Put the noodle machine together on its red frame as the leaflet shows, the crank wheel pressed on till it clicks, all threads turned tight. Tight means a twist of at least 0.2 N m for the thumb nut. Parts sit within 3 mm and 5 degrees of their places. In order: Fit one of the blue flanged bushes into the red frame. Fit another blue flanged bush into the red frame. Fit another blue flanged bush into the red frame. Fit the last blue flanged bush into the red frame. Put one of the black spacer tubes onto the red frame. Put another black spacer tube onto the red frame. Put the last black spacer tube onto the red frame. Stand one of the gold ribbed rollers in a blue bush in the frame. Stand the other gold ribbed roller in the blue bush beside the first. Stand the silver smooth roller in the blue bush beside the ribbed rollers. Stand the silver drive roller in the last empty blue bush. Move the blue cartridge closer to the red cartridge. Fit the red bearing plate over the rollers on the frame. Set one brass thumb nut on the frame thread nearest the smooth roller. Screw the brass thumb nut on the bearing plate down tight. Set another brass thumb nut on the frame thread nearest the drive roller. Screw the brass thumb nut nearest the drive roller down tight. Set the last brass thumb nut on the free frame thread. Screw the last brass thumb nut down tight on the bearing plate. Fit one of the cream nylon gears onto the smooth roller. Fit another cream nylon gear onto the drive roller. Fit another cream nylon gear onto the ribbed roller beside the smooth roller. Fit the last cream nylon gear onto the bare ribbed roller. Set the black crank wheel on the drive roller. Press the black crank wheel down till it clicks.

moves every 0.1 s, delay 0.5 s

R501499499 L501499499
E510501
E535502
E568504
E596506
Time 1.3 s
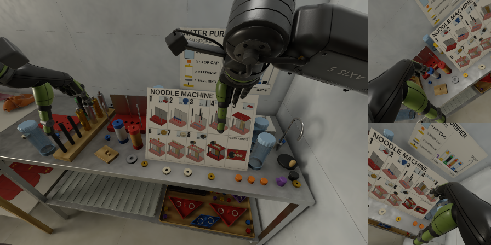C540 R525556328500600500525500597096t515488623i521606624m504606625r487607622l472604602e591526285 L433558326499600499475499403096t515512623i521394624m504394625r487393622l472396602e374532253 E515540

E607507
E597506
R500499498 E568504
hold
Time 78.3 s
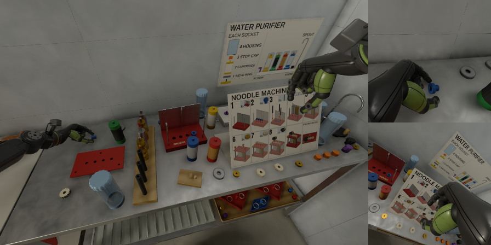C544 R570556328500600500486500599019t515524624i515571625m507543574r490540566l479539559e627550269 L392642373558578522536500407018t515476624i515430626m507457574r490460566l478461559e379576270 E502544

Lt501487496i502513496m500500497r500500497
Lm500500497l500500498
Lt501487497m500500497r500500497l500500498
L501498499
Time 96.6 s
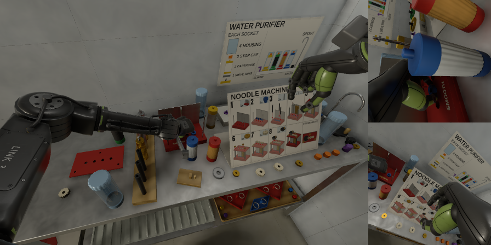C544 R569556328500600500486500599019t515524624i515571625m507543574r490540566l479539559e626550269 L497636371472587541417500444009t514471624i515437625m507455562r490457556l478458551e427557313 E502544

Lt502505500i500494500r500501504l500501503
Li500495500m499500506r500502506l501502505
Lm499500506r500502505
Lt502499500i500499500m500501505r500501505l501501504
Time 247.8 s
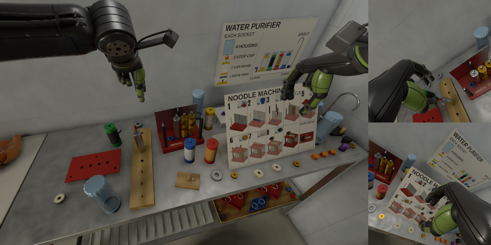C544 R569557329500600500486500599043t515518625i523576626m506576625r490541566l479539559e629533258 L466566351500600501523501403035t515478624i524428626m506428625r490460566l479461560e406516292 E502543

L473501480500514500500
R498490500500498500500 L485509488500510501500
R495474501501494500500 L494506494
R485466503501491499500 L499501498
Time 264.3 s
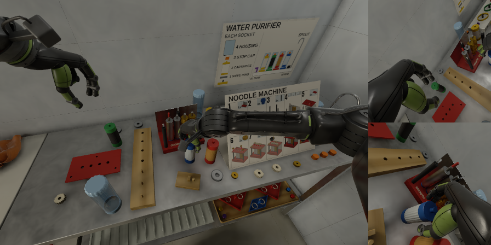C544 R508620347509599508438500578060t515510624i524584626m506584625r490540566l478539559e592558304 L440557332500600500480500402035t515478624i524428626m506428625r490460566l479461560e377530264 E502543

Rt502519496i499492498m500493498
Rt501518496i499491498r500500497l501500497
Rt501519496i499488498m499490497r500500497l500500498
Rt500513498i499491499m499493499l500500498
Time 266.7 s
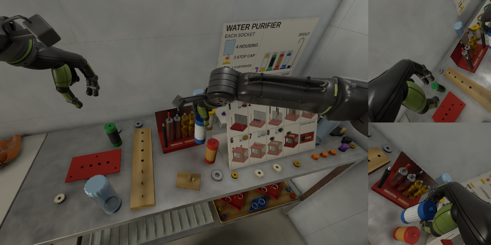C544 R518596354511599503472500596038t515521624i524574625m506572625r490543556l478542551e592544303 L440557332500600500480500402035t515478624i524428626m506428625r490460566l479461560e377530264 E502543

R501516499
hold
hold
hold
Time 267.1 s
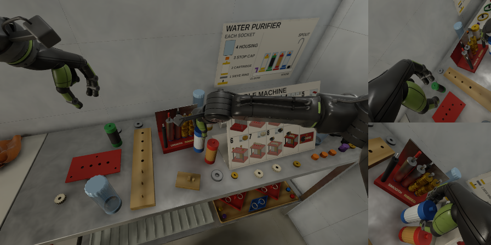C544 R518611353512599503472500596038t515521624i524574625m506572625r490543556l478542551e592551304 L440557331500600500480500402035t515478624i524428626m506428625r490460566l479461560e377530263 E502543

R501501499
R501503499
R501504499
R501504499
R501504499
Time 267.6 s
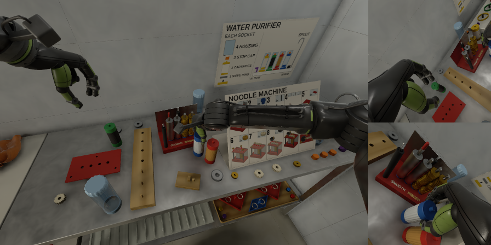C544 R518616354512599503472500596038t515521624i524574625m506572625r490543556l478542551e592555304 L440557331500600500480500402035t515478624i524428626m506428625r490460566l479461560e377530263 E502543

R501503499
Rt500520496
R501500499
hold
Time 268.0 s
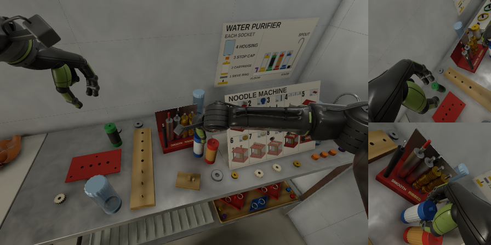C544 R518618354511599503472500596038t515521624i524574625m506572625r490543556l478542551e592555304 L440557332500600500480500402035t515478624i524428626m506428625r490460566l479461560e377530263 E502543

hold
hold
hold
R501500499
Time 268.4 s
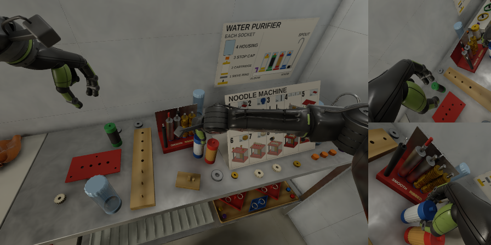C544 R518620354511599503472500596038t514521624i524574625m506572625r490543556l478542551e591556304 L440557331500600500480500402035t515478624i524428626m506428625r490460566l479461560e377530263 E502543

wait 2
Rt501510498i499495499m500496499
Rt500501500i500500501m500499500
Rt500498500i500502500m500502500
R501500499t500496500i500504500m500504500
Rt500491500i500509499m500510500r500499502l500499501
Rt501492500r500500504l501498505
Rt501495500i500504500m500505500r500499504l500499504
Rt501499500l501498504
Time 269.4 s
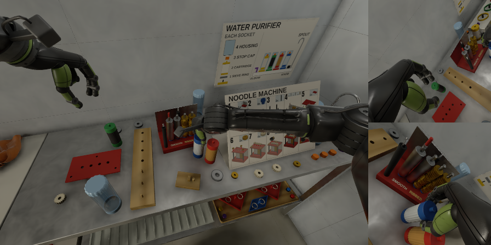C544 R518620354511599503472500596039t514520624i524574626m506573625r490543556l478542551e591557304 L440557332500600500480500402035t515478624i524428626m506428625r490460566l479461560e377530264 E502543

Rr500497504l500499504
Rr500498504l501499504
R501491499r500499504l500501503
R501477499l500500501
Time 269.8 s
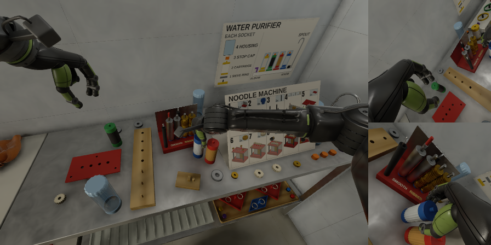C544 R518620354512599503472500596055t514512625i524582625m506581625r490542558l478540552e591557304 L440557332500600500480500402035t515478624i524428626m506428625r490460566l479461560e377530263 E502543

R502464499r500500502l500500501
R503456498e502476498
R508452496e505471495
R514450492500501500500
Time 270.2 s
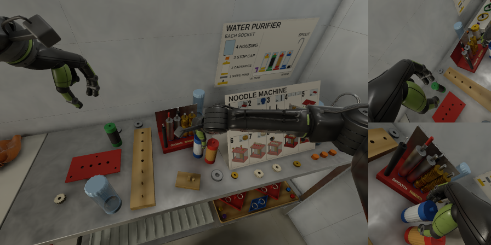C544 R518620354512599503472500596057t515511625i524583625m506583625r490540563l478539558e591557304 L440557332500600500480500402035t515478624i524428626m506428625r490460566l479461560e377530264 E502543

R523452488500502501500
R531456485499502502500
R537461482499503503500
R540464480499503503500
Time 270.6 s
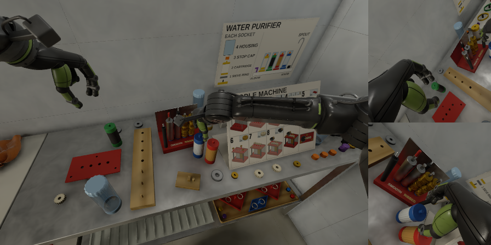C544 R518607354511599503472500596057t515511625i524583625m506583625r490540566l478539560e593550304 L440557331500600500480500402035t515478624i524428626m506428625r490460566l479461560e377530263 E502543

R541466480499503502500
R540467480499503502500e529491467
R540467480499504503500
R540466479499504503500
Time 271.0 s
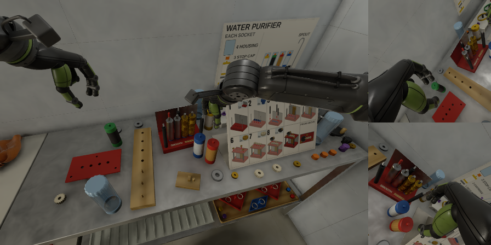C544 R527587349510599503474500597057t515511625i524583625m506583625r490540566l478539560e602540297 L440557331500600500480500402035t515478624i524428626m506428625r490460566l479461560e377530264 E502543

R541466479499503502500
R541467480499503502500
R536476482499503502500
R529492485
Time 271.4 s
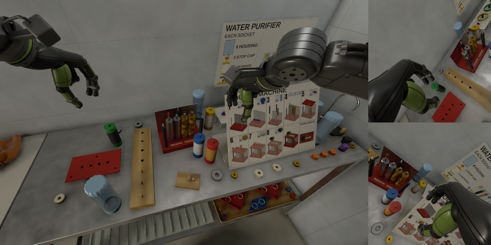C544 R544572341506600502479500598057t515511625i524583625m506583625r490540566l478539560e615536284 L440557332500600500480500402035t515478624i524428626m506428625r490460566l479461560e376530264 E502543

R518502490
R507503496500500500500
hold
R499499499
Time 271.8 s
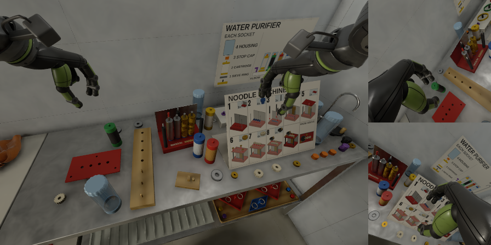C544 R561558332502600501484500599057t515511625i524583625m506583625r490540566l478539560e625536269 L440557332500600500480500402035t515478624i524428626m506428625r490460566l479461560e376530264 E502543

hold
hold
hold
R500498499
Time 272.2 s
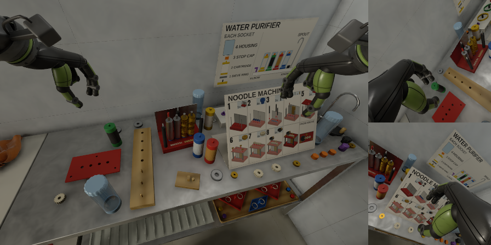C544 R569557328500600500485500599057t515511625i524583625m506583625r490540566l478539560e629539262 L440556332500600500480500402035t515478624i524428626m506428625r490460566l479461560e376530264 E502543

R499498499
hold
hold
hold
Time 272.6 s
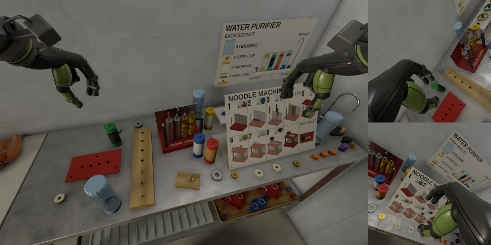C544 R569556328500600500485500599057t515511625i524583625m506583625r490540566l478539560e629539262 L440557332500600500480500402035t515478624i524428626m506428625r490460566l479461560e376530264 E502543

B499504504
B497514516
B494528532
B491541546
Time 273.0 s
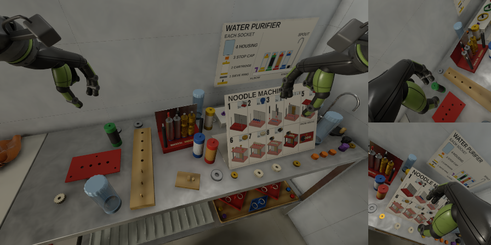C544 R569556328500600500485500599057t515511625i524583625m506583625r490540566l478539560e629539262 L440557332500600500480500402035t515478624i524428626m506428625r490460566l479461560e376530264 E502543

R490497498500500499500 B489549554
B488552558
B489549555
R507500498 B491542547
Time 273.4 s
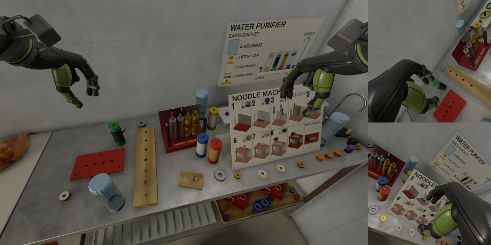C544 R568557328499600500485500599057t515511625i524583625m506583625r490540566l478539560e628539260 L440556332499600500480500402035t515478624i524428626m506428625r490460566l479461560e376530265 E502543

B494529532
B496514516
B499508510
B501514517
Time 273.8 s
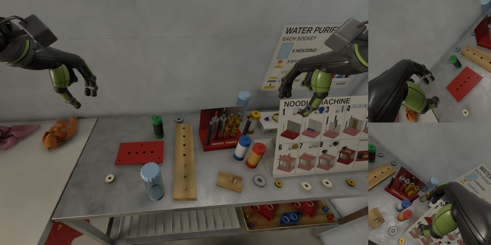C544 R568556328501600500485500599057t515511625i524583625m506583625r490540566l478539560e634538260 L440557331501600500481500402035t515478624i524428626m506428625r490460566l479461560e381531266 E502543

B503528532
B503542546
B502551555
B502553557
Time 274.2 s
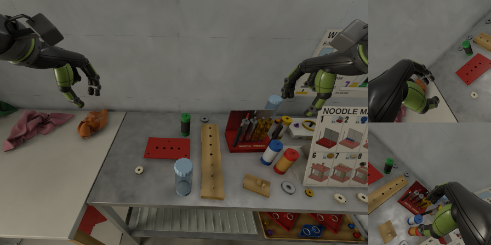C544 R571556328501600500486500599057t515511625i524583625m506583625r490540566l478539560e632539262 L442557332500600500480500402035t515478624i524428626m506428625r490460566l479461560e379530265 E502543

B502549553
B502541545
B501529533
B501514517
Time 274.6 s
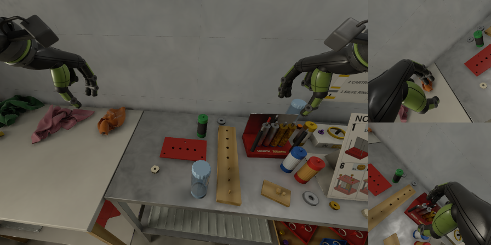C544 R567557328499600500485500599057t515511625i524583625m506583625r490540566l478539560e629538260 L438556332499600500480500402035t515478624i524428626m506428625r490460566l479461560e377531266 E502543

hold
hold
hold
hold
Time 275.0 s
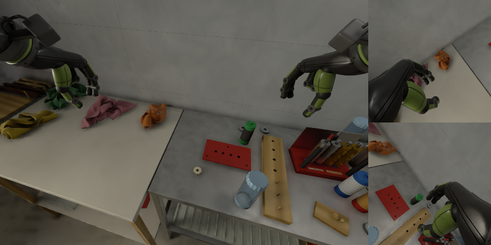C544 R570556328501600500485500599057t515511625i524583625m506583625r490540566l478539560e633539260 L441557331501600500480500402035t515478624i524428626m506428625r490460566l479461560e381530265 E502543

hold
hold
hold
hold
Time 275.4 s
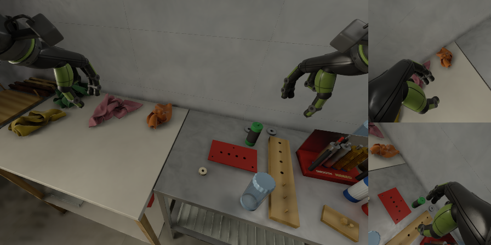C544 R570557328500600500486500599057t515511625i524583625m506583625r490540566l478539560e629539261 L441556332499600500480500402035t515478624i524428626m506428625r490460566l479461560e376530264 E502543

hold
hold
E491500
E466500
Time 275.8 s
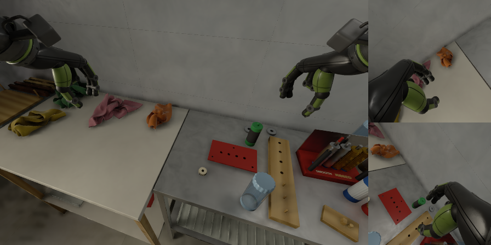C544 R569556328500600500485500599057t515511625i524583625m506583625r490540566l478539560e629539262 L440557332500600500480500402035t515478624i524428626m506428625r490460566l479461560e377530264 E502543

E432500
E402499
E387499
E390499
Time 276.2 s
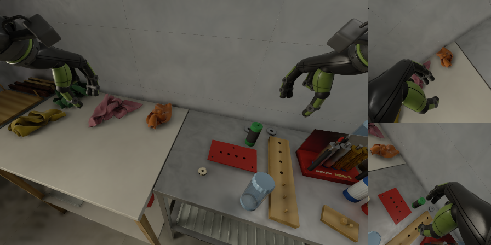C544 R569556328500600500485500599057t515511625i524583625m506583625r490540566l478539560e629539262 L440557332500600500480500402035t515478624i524428626m506428625r490460566l479461560e376530264 E502543

E412500
E445500
hold
hold
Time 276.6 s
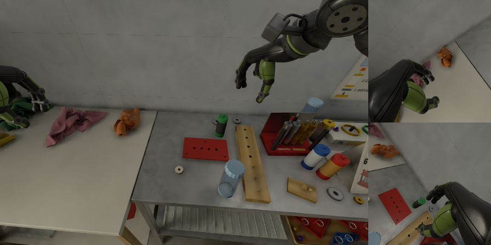C543 R538556343500600500458500591057t515511625i524583625m506583625r490540566l478539560e614539297 L414557310500600500509500400035t515478624i524428626m506428625r490460566l479461560e372530227 E485543

hold
hold
hold
hold
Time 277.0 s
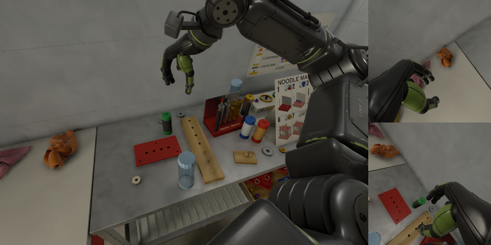C543 R496556349500600500429500570057t515511625i524583625m506583625r490540566l478539560e584539332 L391557274500600500544500410035t515478624i524428626m506428625r490460566l479461560e381530181 E465543

R498495498502492498500t500507500i500493500m501493500
R496493497503485496500t500512500i500488500m501488500
R494501497504482494500t500512500i500488500m500488500
R494512497504481494500t500503500i500498500m500499500
R494517497503481495500t501509498i500496499m500496499r500501498l501501498
R495518497503482495500t500502500i500498500m500498500r500501500l501500500
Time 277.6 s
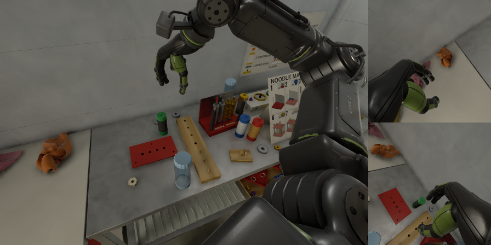C543 R494556349500600500427500569057t515511625i524583625m506583625r490540566l478539560e582539334 L391557272500600500545500411035t515478624i524428626m506428625r490460566l479461560e382530179 E463543

R495518497504482495500t501508498i499494499m500494499r500500498l500500499
R495518497504482495500t500498500i500501500m500501500r500500501l500500501
R495518497504482495500i500501500m500501500
R495518497503481495500t499497501r500500501
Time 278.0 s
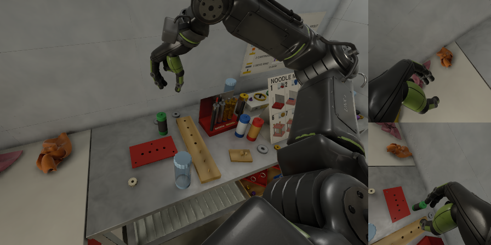C543 R491558348507600506413503548035t515522625i524571626m506571625r490540566l478539560e579539336 L390557272500600500545500411035t515478624i524428626m506428625r490460566l479461560e382530179 E463543

R495518497503481495500m500500501
R495518497504482495500e493501503
R495518497504482494500
R495517497504482495500
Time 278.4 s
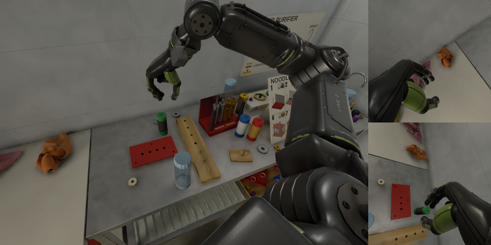C543 R489566348512598514403509524025t516528623i523568625m506568624r490540565l479539559e578541337 L391557272500600500545500411035t515478624i524428626m506428625r490460566l479461560e382530179 E463543

R495518497503482495500
R496518497504482495500
R496518497504482495500
R496517496504482495500
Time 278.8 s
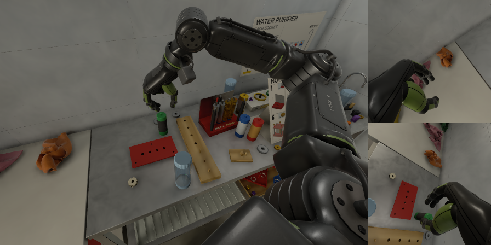C543 R487574347515596523401516497030t515525624i523570625m506570625r490540566l479539560e575543338 L391557272500600500545500411035t515478624i524428626m506428625r490460566l479461560e382530179 E463543

R495518497503481495500
R495518497503482495500
R496518497504482494500
R496518497504482494500
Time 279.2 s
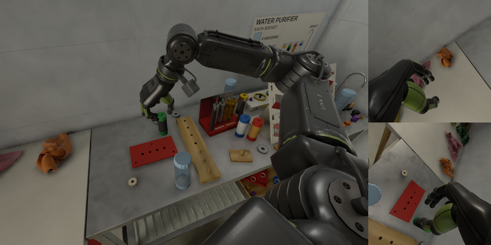C543 R484582347515593532407525472030t515525624i523570625m506569626r490540566l479539560e571545340 L391557272500600500545500411035t515478624i524428626m506428625r490460566l479461560e383530179 E463543

R496518497504481495500e489501503
R496517497504482495500e490501503
R497517497503482495500
R496518498503482495500
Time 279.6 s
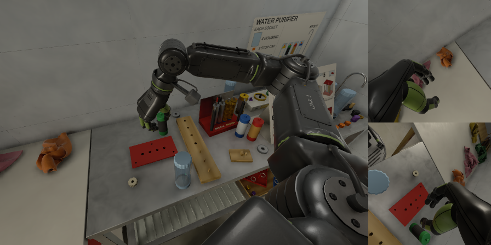C543 R482590346512590541421534449030t515525624i523570625m506569626r490540566l479539560e567548342 L391557272500600500545500411035t515478624i524428626m506428625r490460566l479461560e383530179 E463543

R496519498504482495500
R496518498504482495500
R496518497504481494500
R496517497504481495500
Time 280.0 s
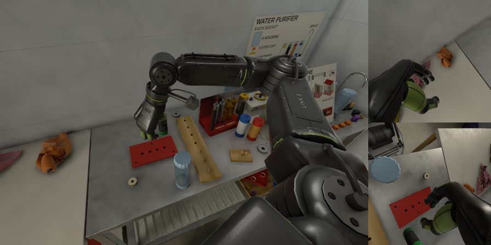C543 R480598345507587549441543432030t515525624i523570625m506569626r490540566l479539560e562548343 L391556272500600500545500411035t515478624i524428626m506428625r490460566l479461560e383530179 E463543

R497517498503482495500
R497518498503482495500
R497518498504482495500
R498518498504482495500
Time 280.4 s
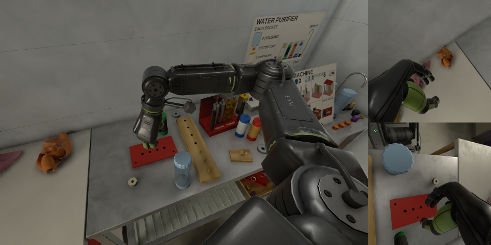C543 R478606345500584554464551422030t515525624i523570625m506569626r490540566l479539560e557551345 L391556272500600500545500411035t515478624i524428626m506428625r490460566l479461560e383530179 E463543

R499518499504482495500e489502501
R499519499504482495500
R500519499503485496500
R501518499502490497500
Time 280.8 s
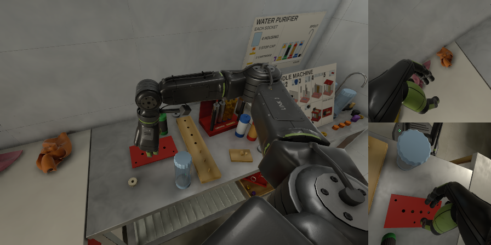C543 R475614344491581557492557418030t515525624i523570625m506569626r490540566l479539560e551554346 L391556272500600500545500411035t515478624i524428626m506428625r490460566l479461560e383530179 E463543

R502512500501495498500
hold
R501499499
hold
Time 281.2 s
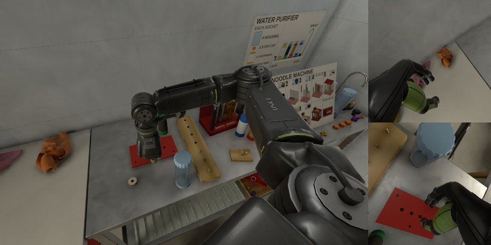C543 R474621344482579559518561423030t515525624i523570625m506569626r490540566l479539560e546555346 L391556272500600500545500411035t515478624i524428626m506428625r490460566l479461560e383530179 E463543

R500500499
R500509499
R500519498
R500522498
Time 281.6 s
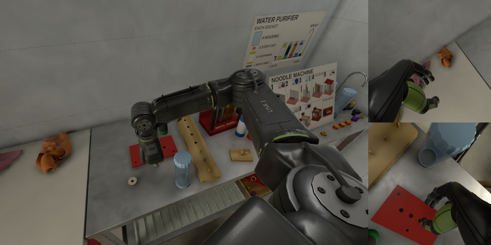C543 R474627344479579558528562426030t515525624i523570625m506569626r490540566l479539560e544558346 L391556272500600500545500411035t515478624i524428626m506428625r490460566l479461560e383530179 E463543

R500518499
R501516499
R501513499
R501508499
R501503500
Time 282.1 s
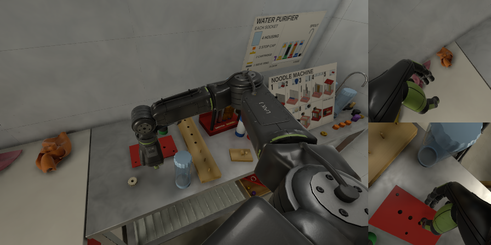C543 R473631344479579558528562426030t515525624i523570625m506569626r490540566l479539560e543560346 L391556272500600500545500411035t515478624i524428626m506428625r490460566l479461560e383530179 E463543

Rm500504501
Rm500505501
R501502502m500506501
R499499506i501502501m500507502
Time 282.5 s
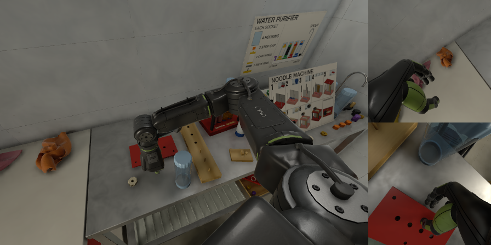C543 R473638343479579558527562426029t515525624i523569625m506567625r490540566l479539560e542564345 L391556272500600500545500411035t515478624i524428626m506428625r490460566l479461560e383530179 E463543

R497497511
R496498513m500506502
R496499512i500499500
R498497508
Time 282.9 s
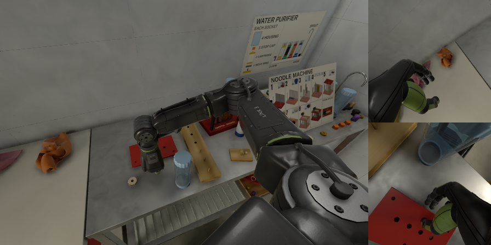C543 R473639343479579558528561426028t515525624i523568625m506565624r490540566l479539560e542564346 L390556272500600500545500411035t515478624i524428626m506428625r490460566l479461560e383530180 E463543

R500496504
Ri499498499m499501500
Rm500498499
Rm500496499
